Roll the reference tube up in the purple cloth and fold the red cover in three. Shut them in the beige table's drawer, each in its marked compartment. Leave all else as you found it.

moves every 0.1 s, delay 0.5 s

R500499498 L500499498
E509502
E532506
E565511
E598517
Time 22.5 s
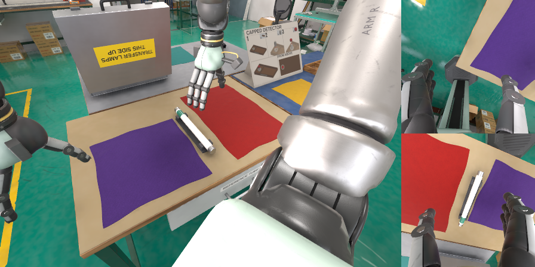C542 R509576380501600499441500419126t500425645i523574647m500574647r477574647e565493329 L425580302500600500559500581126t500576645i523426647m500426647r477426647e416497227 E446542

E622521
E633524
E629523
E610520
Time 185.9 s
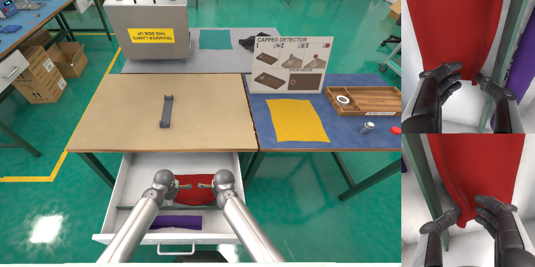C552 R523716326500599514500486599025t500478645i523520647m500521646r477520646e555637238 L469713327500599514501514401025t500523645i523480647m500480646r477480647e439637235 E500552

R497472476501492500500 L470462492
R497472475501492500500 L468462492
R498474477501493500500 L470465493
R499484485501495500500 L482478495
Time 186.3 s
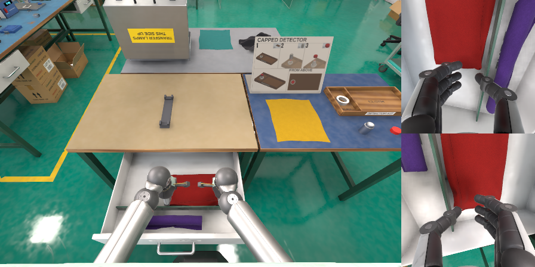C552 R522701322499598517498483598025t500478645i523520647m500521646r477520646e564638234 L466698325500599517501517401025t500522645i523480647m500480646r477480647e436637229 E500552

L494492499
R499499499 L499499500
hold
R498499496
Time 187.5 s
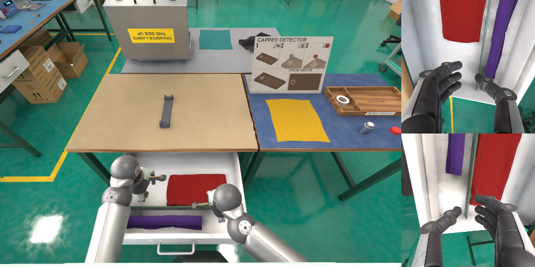C551 R516684300496598520478479595025t500478645i523520647m500521646r477520646e586634233 L448675320500598517501517402025t500522645i523480647m500480646r477480647e443637222 E500552

R493524469499502500500
R495531479500505501500
R498532492501507501500
R500529502502508501500
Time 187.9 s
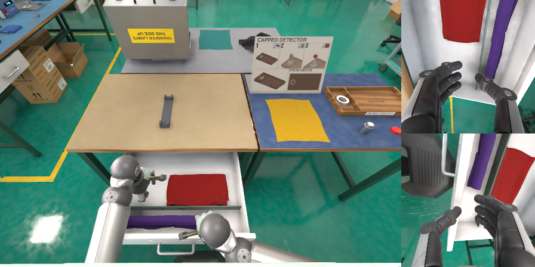C551 R507685280495598519470480593025t500478645i523520647m500521646r477520646e594631243 L448675320500598517501517402025t500522645i523480647m500480646r477480647e443637222 E500552

R500521514503508501500r500504501
R500511520503507501500r500506502
R500504528504505501500r500506502
R500501533504504501500r500507501
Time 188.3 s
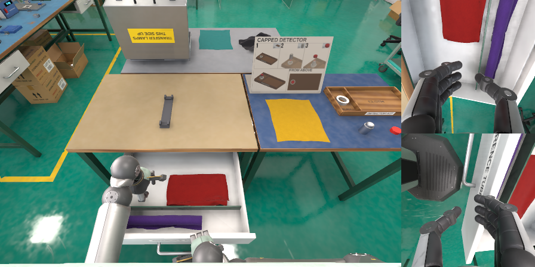C551 R504696267495598519473481594025t500478645i523520647m500521646r477519646e594630248 L448675320500598517501517402025t500522645i523480647m500480646r477480647e443637222 E500552

R501499538505503501500r500506501
R501499542505503501500r500507501
R501498546505503501500
R501498547506503501500
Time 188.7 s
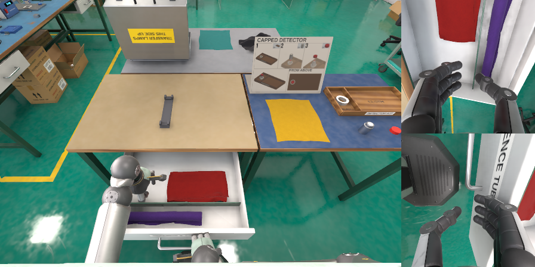C551 R504705270497597524484476596025t500478645i523520647m500521646r477517646e591631249 L448675321500598517501517402025t500522645i523480647m500480646r477480647e443637222 E500552

R501498546506503501500r500508501
R501497546506503501500
R501497545506503501500r500509501
R501497543506503501500r500509501
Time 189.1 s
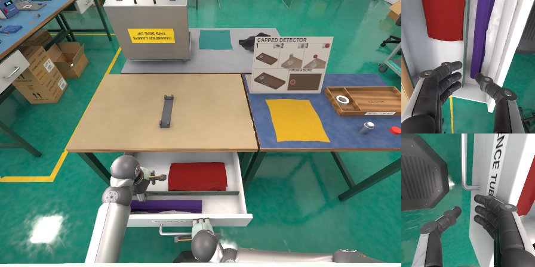C551 R504706285498595531489469594025t500478645i523520647m500521646r477518647e589631251 L448675321500598517501517402025t500522645i523480647m500480646r477480647e443637222 E500552

R501497542505503501500m500502501r500509501
R501497541505503501500
R501498540505502500500r500509501
R501498537505502500500
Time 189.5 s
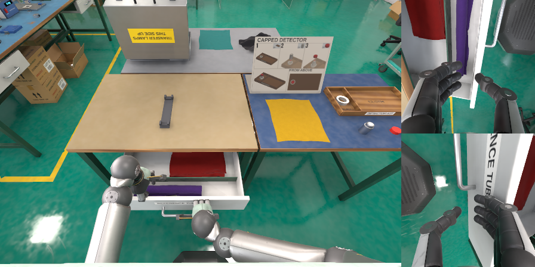C551 R503706304498592539493461592024t500478645i523520647m500519646r477518646e585632252 L448675321500598517501517402025t500522645i523480647m500480646r477480647e443637222 E500552

R501497536505502500500
R501497534504501500500
R501497532503500501500r500507502
R501497530503500501500
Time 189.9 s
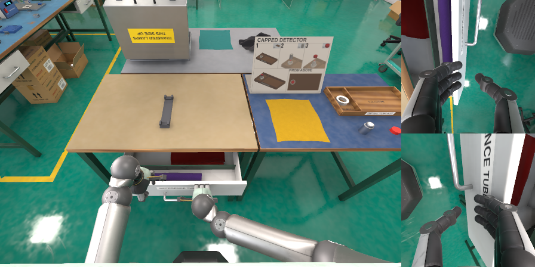C551 R503706321499589546498454589025t500478645i523520647m500520647r477520646e580633256 L448675321500598517501517402025t500522645i523480647m500480646r477480647e443637222 E500552

R501497527503500500500
R501497525m500500499r500506501
R501497523502500500500r500505501e494497512
R501497521
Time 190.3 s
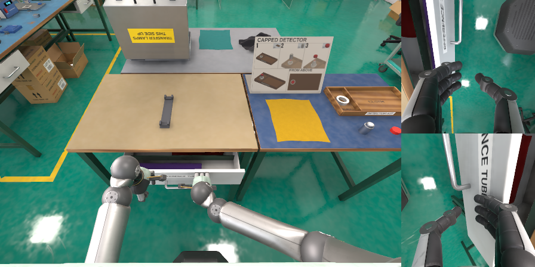C551 R503706336501586551500449586025t500478645i523520647m500520647r477521646e575632261 L448675320500598517501517402025t500522645i523480647m500480646r477480647e443637222 E500552

R501497519r500504501
R501497517m500500501
R501497514501499500500
R501497512r500504500
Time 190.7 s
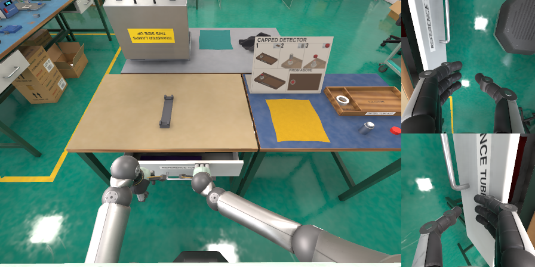C551 R503706347501584554500446584025t500478645i523520647m500521647r477522647e571632264 L448675320500598517501517402025t500522645i523480647m500480646r477480647e443637222 E500552

R501497509r500504500
Rr500504500
Ri500501500
Rr500504501
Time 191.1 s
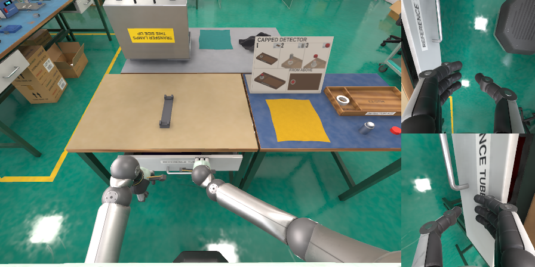C552 R503706354501584555500445584025t500478645i523520647m500520646r477522647e568630268 L448675320500598517501517402025t500522645i523480647m500480646r477480647e443637222 E500552

hold
R500497503r500503501
R500497504
R500497505
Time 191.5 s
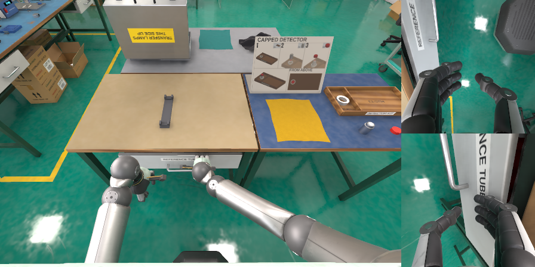C552 R504706357501583556499444583025t500478645i523520646m500520647r477521647e567630269 L448675320500598517501517402025t500522645i523480647m500480646r477480647e443637222 E500552

R500498505i500502501
R500498506r500503500
R500497505
R501497505i500502500
R501498505
R501498505
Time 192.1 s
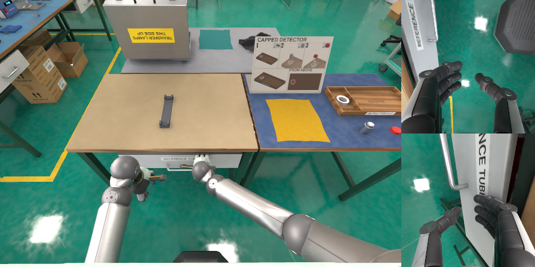C552 R504706358501583556499444583025t500478645i523520646m500520647r477521647e567630269 L448675320500598517501517402025t500522645i523480647m500480646r477480647e443637222 E500552

R501498505
R501498505i500503501
R501498506m500501500
R501498508r500504501
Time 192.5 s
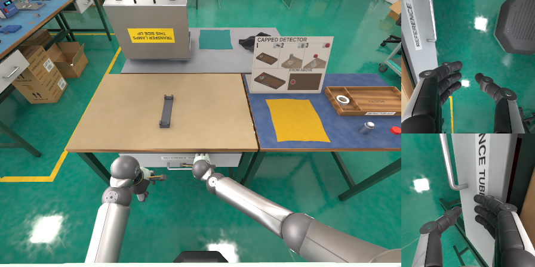C552 R504706360500583556499444583025t500478645i523520647m500520647r477520646e566630270 L448675320500598517501517402025t500522645i523480647m500480646r477480647e443637222 E500552

R500500500i500504501m500502500
R500499499i500505501m500503500
Rr500504501
Ri500503500r500503501
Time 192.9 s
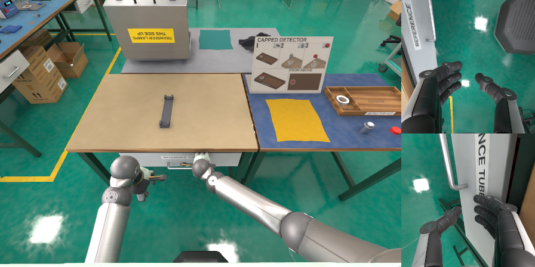C551 R503706361500583556499444583024t500478645i523519646m500519647r477520646e566629271 L448675320500598518501518402025t500522645i523480647m500480646r477480647e443637222 E500552

hold
hold
R501497494m500500501
R501497485
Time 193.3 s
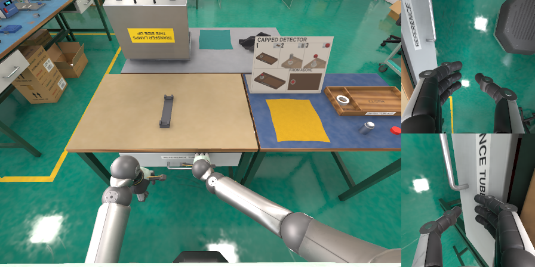C552 R503706360501583556499444583025t500478645i523521647m500520646r477521647e566629270 L448675320500598517501517402025t500522645i523480647m500480646r477480647e443637222 E500552

R501499470i500499500m500499500r500499500
R500499459r500497499
R501499452i500498500
R500499451
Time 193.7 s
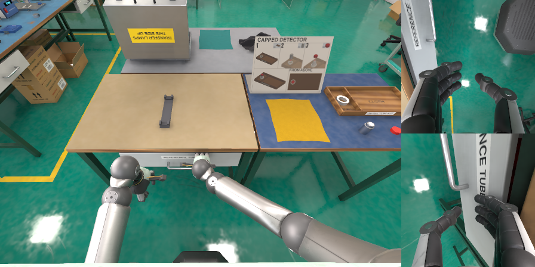C552 R503706360500583556499444583026t500478645i523521647m500521646r477522647e566629270 L448675320500598517501517402025t500522645i523480647m500480646r477480647e443637221 E500552

R500500458i500499500e516500493
R500500469e511499498
R500500483e505499499
hold
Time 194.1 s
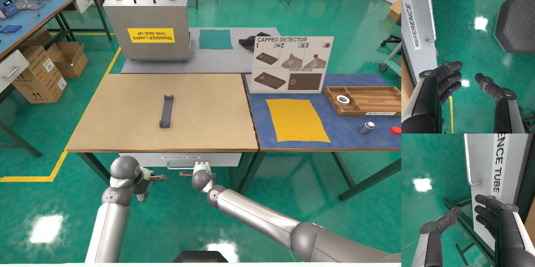C552 R504705349500583556499444583025t500478645i523522647m500520647r477522647e571631265 L448675320500598517501517402025t500522645i523480647m500480646r477480647e443637221 E500552

hold
hold
hold
hold
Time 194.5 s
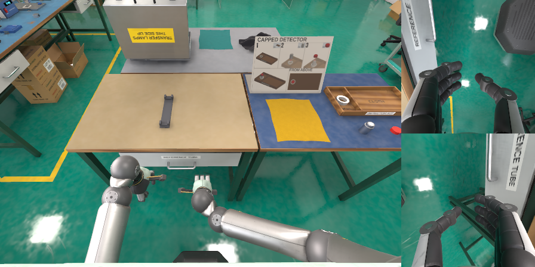C552 R504705330500583556499444583025t500478645i523521647m500520647r477521647e579631261 L448675320500598517501517402025t500522645i523480647m500480646r477480647e443637222 E500552

hold
hold
hold
hold
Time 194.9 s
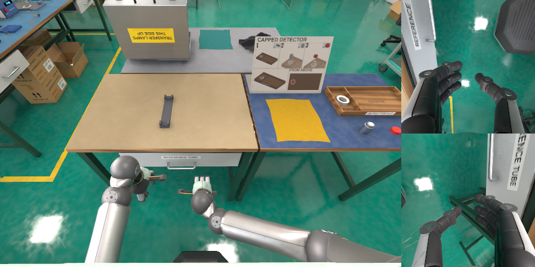C552 R504705330500583556499444583025t500478645i523521647m500520647r477521647e579631261 L448675320500598517501517402025t500522645i523480647m500480646r477480647e443637222 E500552

hold
hold
hold
hold
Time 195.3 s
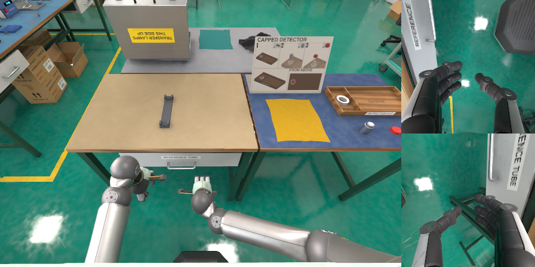C552 R504705330500583556499444583025t500478645i523521647m500520647r477521647e579631261 L448675320500598517501517402025t500522645i523480647m500480646r477480647e443637222 E500552

done
